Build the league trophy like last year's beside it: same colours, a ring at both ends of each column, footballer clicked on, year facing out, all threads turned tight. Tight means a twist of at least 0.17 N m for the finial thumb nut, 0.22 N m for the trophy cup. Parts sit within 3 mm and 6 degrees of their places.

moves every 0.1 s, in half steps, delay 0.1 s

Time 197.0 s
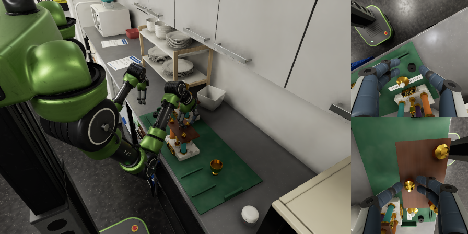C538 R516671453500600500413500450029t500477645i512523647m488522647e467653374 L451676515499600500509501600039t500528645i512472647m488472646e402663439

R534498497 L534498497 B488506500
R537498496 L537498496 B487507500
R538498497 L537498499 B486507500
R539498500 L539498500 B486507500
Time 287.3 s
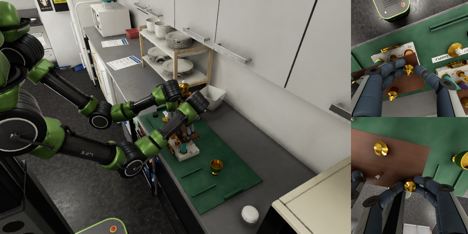C538 R511672432500600500571500429021t500481645i512519647m488519647e457643370 L496672460500600500493500600019t500519644i512483646m488482646e416645436

hold
Lm500501500
L500500500
hold
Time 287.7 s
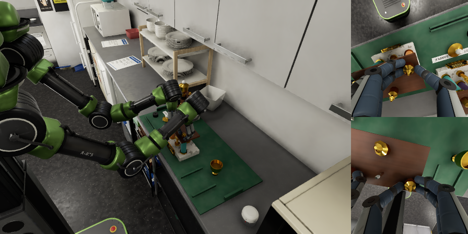C538 R511672433500600500570500429022t500479645i512519647m488519647e457643370 L496672460500600500494500600019t500519644i512483646m488482646e416644436

hold
L498500499
Lm500502499
Lt500500501
hold
Rt500504501i500495500m500494500 Lt500503501i500504500m500499500
R496500499500504500500 L497498500501504498500m500499501
Rt500504500i500495500m500494500 Lt500502500
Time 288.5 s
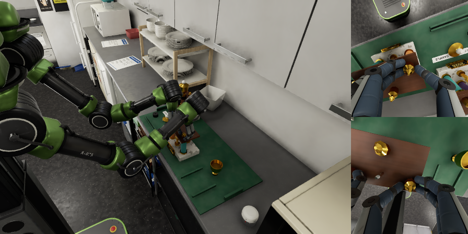C538 R511672433500600500570500429019t500481646i512517647m488517647e457643370 L497672460500600500494500600020t500520645i512484646m488483646e416644436

Rt500502499i500499499m500498499 Lt500497499i500501499m500501500
R497498500500526500500t500506497i500496498m500496498 L497498500500526500500t500492498i500504499m500504499
R498498499500570500500t500510496i500493497m500493497 L497500500500570500500t500488496i500507497m500508497
R498498499500610500500t500512495i500491497m500490496 L497500500500610500500t500491497m500506498
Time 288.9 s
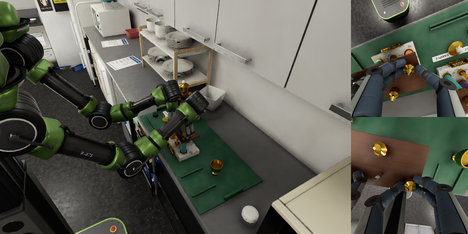C538 R511672433500600500564500423016t500483645i512516646m488515647e456645368 L497672460500600500502500600017t500518645i512484646m488483646e414646436

R498496499500632500500 L498498499500632500500t500494498
R498496499501640498500 L497498498501640498500t500493498i500507498
R498496499501642498500m500492497 L497498498501642498500t500492497i500508497m500506498
R498496499502618497500 L498498499500618497500t500490497i500509497m500507498
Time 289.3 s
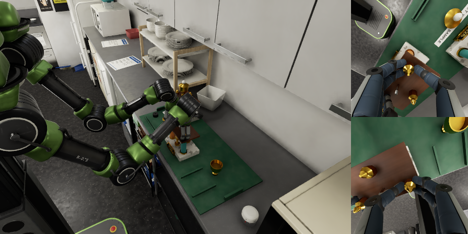C538 R511672433499600499485499401014t500483645i512514646m488514646e447651364 L497672460499600500576501565015t500517644i512486646m488484646e405651438

R498496499502576497500 L498496499500574497500
L498496499500534497500
hold
Lt500494498i500506498m500504498
